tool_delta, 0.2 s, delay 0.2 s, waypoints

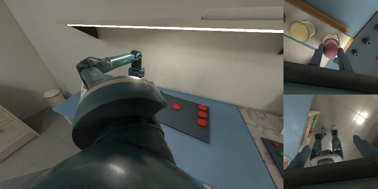R 321 170 -137, 0 100 0, 25 0 -97, 110. L -36 392 631, 0 100 5, 99 1 -12, 36. Base. Head 75 39. Camera 573, 0 62 78, 100 0 0

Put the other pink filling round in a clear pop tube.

R500500500 L500500503500500500521 B500500500 E499500
